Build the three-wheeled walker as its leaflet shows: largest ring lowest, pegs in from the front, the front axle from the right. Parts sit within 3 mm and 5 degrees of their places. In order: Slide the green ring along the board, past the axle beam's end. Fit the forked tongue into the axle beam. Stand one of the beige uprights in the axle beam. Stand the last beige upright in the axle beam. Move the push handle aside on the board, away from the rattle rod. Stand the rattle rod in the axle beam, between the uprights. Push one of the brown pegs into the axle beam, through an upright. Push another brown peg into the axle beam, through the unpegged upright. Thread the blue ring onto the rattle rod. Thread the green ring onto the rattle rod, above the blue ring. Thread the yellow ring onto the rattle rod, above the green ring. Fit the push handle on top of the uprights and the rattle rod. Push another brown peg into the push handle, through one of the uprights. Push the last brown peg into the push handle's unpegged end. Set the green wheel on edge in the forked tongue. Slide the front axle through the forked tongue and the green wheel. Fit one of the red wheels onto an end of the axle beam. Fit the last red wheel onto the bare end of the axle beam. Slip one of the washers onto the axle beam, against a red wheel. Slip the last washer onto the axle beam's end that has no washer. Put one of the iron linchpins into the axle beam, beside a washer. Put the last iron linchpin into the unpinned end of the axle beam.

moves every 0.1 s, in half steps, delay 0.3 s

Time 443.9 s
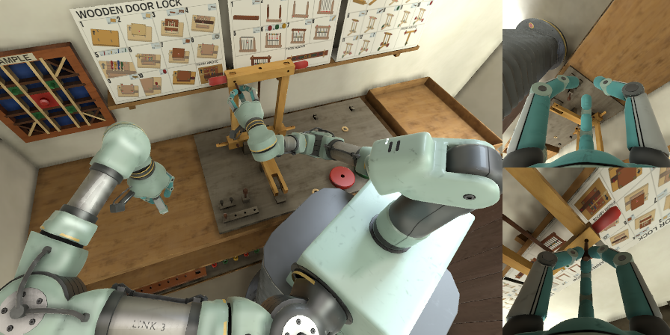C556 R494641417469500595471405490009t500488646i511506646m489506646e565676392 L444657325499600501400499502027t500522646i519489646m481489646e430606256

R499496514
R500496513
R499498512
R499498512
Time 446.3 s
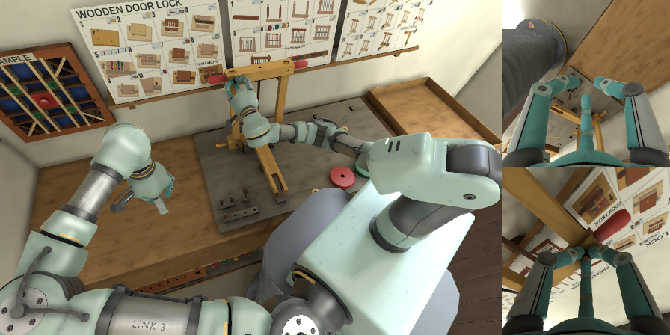C556 R490642429469500595471405490011t500487646i512507646m488506646e568671397 L444657325499600501400499502027t500522646i519489646m481489646e430606256

Rt500498500i502501500m498501500
Rt500497500i502501500m498501500
Rt500496500i503502500m497502500
Rt500494500i505503500m495503500
Rt500493500
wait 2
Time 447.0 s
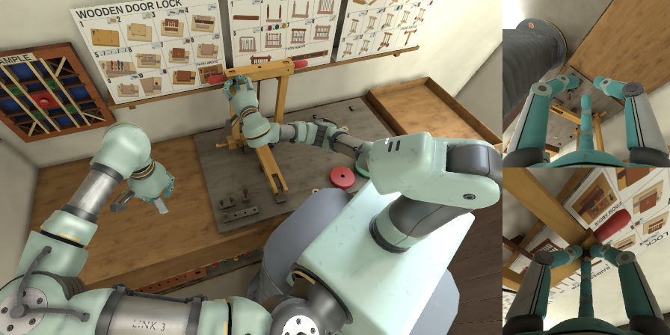C556 R490642429469500595471405490019t500482646i515508646m485508646e568671397 L444657325499600501400499502027t500522646i519489646m481489646e430606256

Rt500501500
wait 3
R504496498
R507496487
R512496471
R517500450
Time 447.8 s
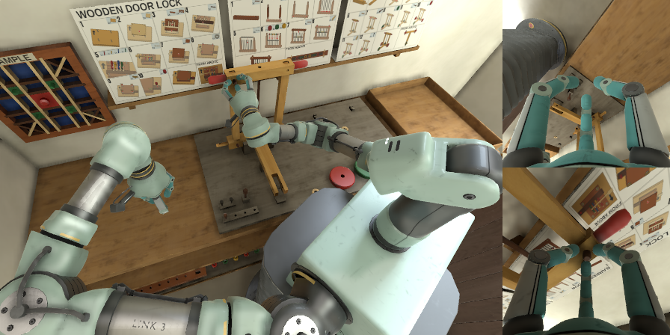C556 R490642429469500595471405490025t500479646i518510646m482510646e568671397 L444657325499600501400499502027t500522646i519489646m481489646e430606256

R520502435500498496500t500502500i499499500m501500500
R516508433499492489500t500503499i494497498m505497498
R508516437498486483500t500502500i499500500m501500500e497518486
R495524448496480475500t500504499i494497498m506497498
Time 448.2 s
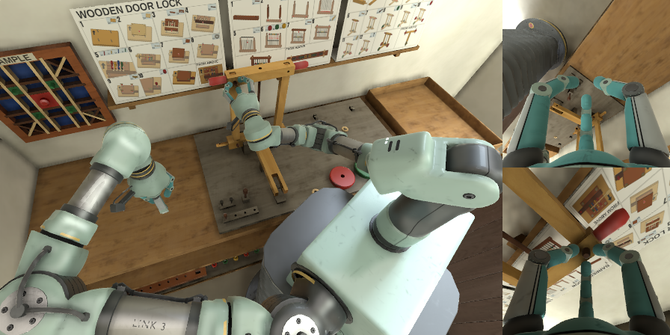C556 R492642423468500595470405490025t500479646i518510646m482510646e567674394 L444657325499600501400499502027t500522646i519489646m481489646e430606256

R486532456496474471500t500500501i502501501m499501501
R482536462496470466500t500502499i496497498m504498498
R481540460495468464500t500498501i503502501m497502501
R481540460496468462500
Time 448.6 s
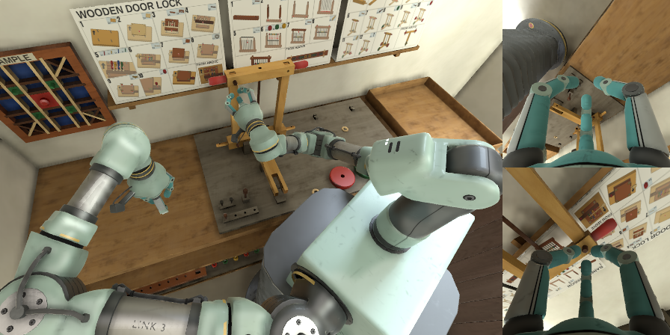C556 R492645413460506591460409488016t500483645i514508645m486508645e567677392 L444657325499600501400499502027t500522646i519489646m481489646e430606256

R482540457494468463500e510486515
R484540457495468464500
R484540457495468464500
R485540454495468464500
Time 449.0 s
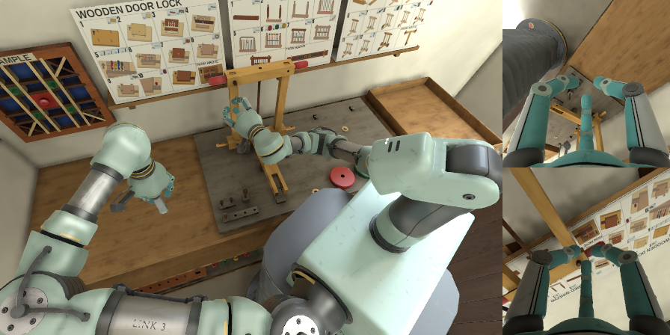C556 R488653407447518583445418482021t500481646i516509646m484509646e569676393 L444657325499600501400499502027t500522646i519489646m481489646e430606256

R485540454494468463500
R486540453494466463500
R488540452495466464500
R490542451495466464500e499478514
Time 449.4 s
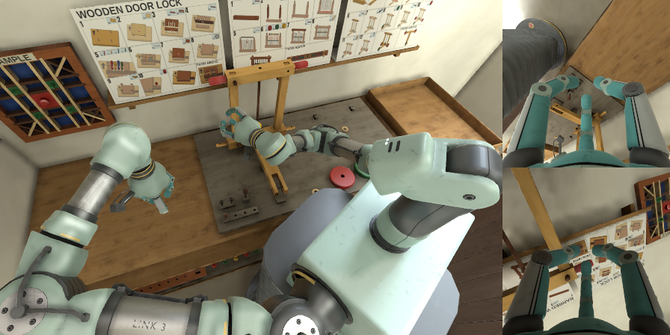C556 R485660400438532572434430474022t500481646i516510646m484510646e570675395 L444657325499600501400499502027t500522646i519489646m481489646e430606256

R490544451495466464500
R490544451495466464500
R492544450493468465500
R492544450493468465500
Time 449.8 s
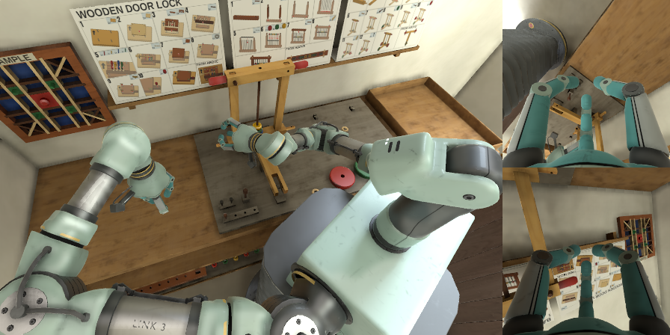C556 R482668391434546559427443462022t500481646i516510646m484510646e569672396 L444657325499600501400499502027t500522646i519489646m481489646e430606256

R494544449494466463500
R494544451495466464500
R495546448495466464500
R496548450495466464500
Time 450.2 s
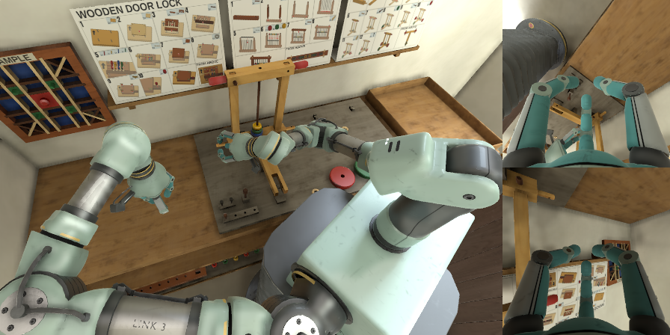C556 R480676383435561545425457450022t500481646i516510646m484510646e567670397 L444657325499600501400499502027t500522646i519489646m481489646e430606256

R496548450495466464500
R496548450495466464500
R496548450495466464500
R497548452495466464500
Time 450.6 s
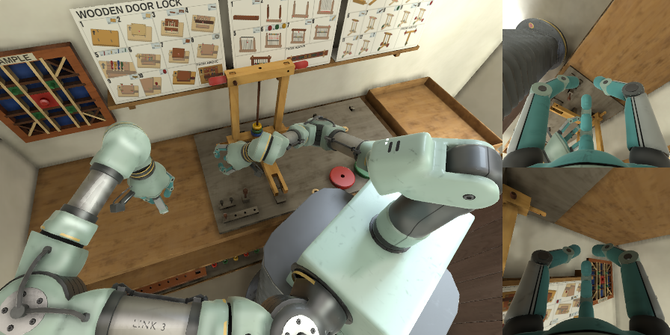C556 R479684375441575532428470437022t500481646i516510646m484510646e564667397 L444657325499600501400499502027t500522646i519489646m481489646e430606256

R499550451493466465500
R502552452493466465500
R502552452496466466500
R503552453496466466500
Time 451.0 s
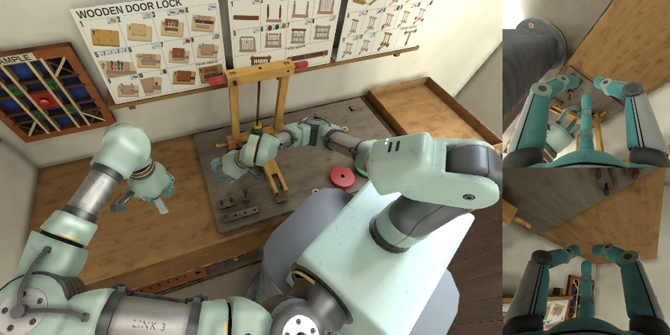C556 R479693367453586519436482425022t500481646i516510646m484510646e559666396 L444657325499600501400499502027t500522646i519489646m481489646e430606256

R503552453496466466500
R503554455495466464500
R503554455495466464500e458510463
R504556457496466466500
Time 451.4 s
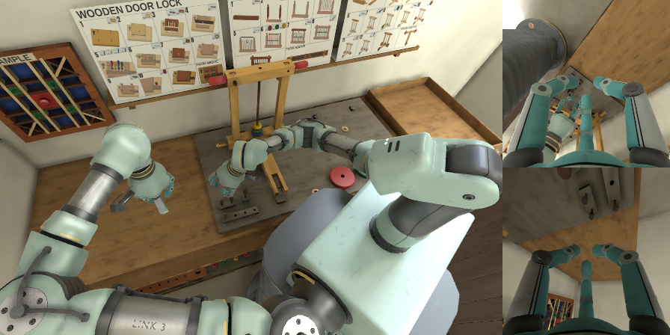C556 R479702359467594509449491415022t500481646i516510646m484510646e554666392 L444657325499600501400499502027t500522646i519489646m481489646e430606256

R504556457496466466500
R505552461498468470500
R505544466497472472500
R505534475499478480500
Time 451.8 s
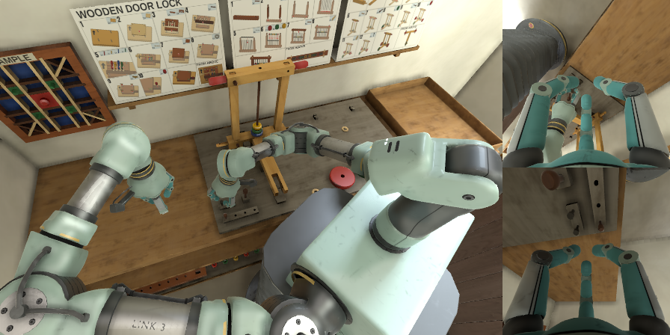C556 R479711352485599502465497406022t500481646i516510646m484510646e547667387 L444657325499600501400499502027t500522646i519489646m481489646e430606256

R507522483499486485500
R506512490
hold
R504498498500498500500
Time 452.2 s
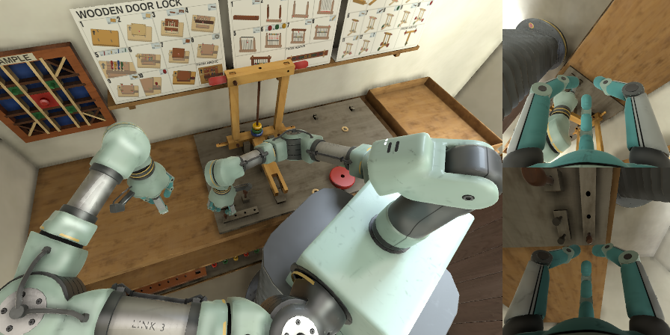C556 R480718347498600500478500403022t500481646i516510646m484510646e542668382 L443657325499600501400499502027t500522646i519489646m481489646e430606256

hold
hold
hold
R502514499
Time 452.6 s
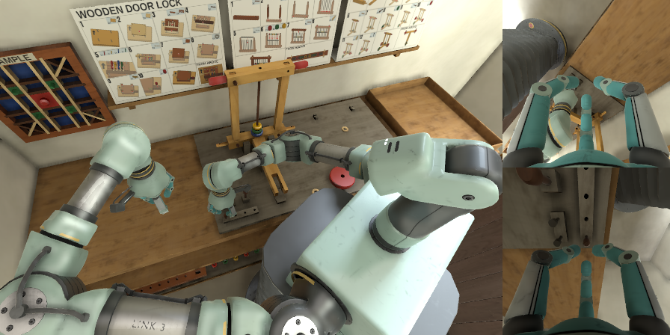C556 R480719347500600500479500402022t500481646i516510646m484510646e542668381 L444657325499600501400499502027t500522646i519489646m481489646e430605256

R504532500
R504548500
R504552500e514544475
R504546498
R504536498
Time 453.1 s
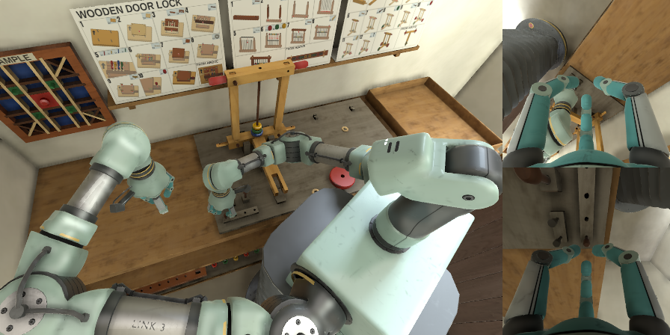C556 R480722347500600500479500402022t500481646i516510646m484510646e543671380 L444657325499600501400499502027t500522646i519489646m481489646e431606256

hold
R503508501
hold
Rt500504500i497498500m502498500
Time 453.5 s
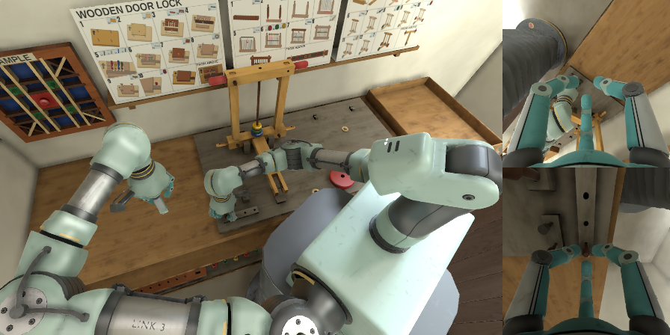C556 R480729347500600500479500402022t500481646i516510646m484510646e544676377 L444657325499600501400499502027t500522646i519489646m481489646e430605256

Rt500505500m503498500
Rt500505500i496498500
Rt500505500i496498500m504498500
Rt500505500i496498500
